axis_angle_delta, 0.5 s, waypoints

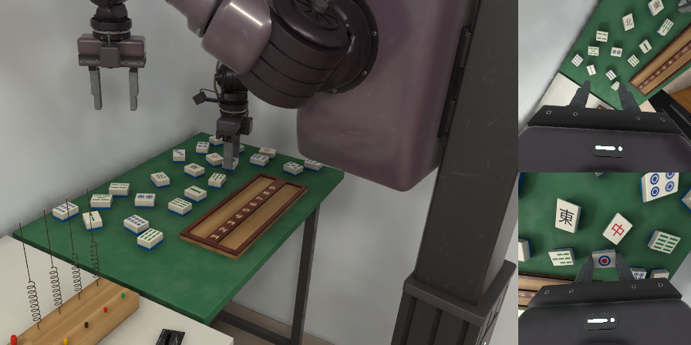R 502 -194 31, 0 0 -100, 40 -92 0, 39. L 524 118 242, 0 0 -100, -71 -70 0, 52. Base. Camera -237 686 568, 53 -72 -44, -78 -62 6

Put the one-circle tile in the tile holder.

right position: -3.5 6.1 3.6; rotation: 0.01 0.00 -1.00 24.7; gripper: 3.0
left position: 0.0 -2.0 -6.6; rotation: 0.10 0.19 -0.98 1.0
base: 0.0 0.0 0.0
